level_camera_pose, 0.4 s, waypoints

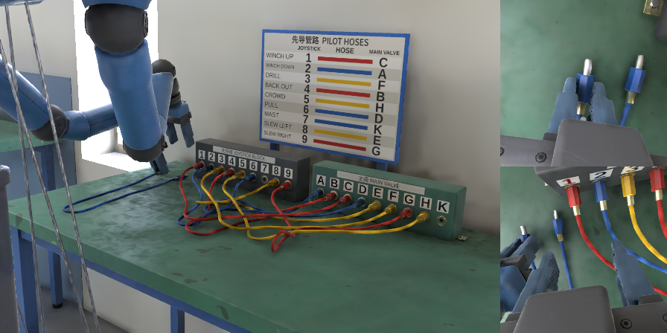R -200 349 1658, 21 94 27, 79 0 -62, 60. L -277 465 1741, 31 93 21, 80 -13 -59, 17. Base. Camera 495, 1 25 97, 100 -2 0
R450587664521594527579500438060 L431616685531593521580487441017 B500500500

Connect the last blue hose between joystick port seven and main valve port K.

R436589668522594527578500437060 L427613688557582501570451448000
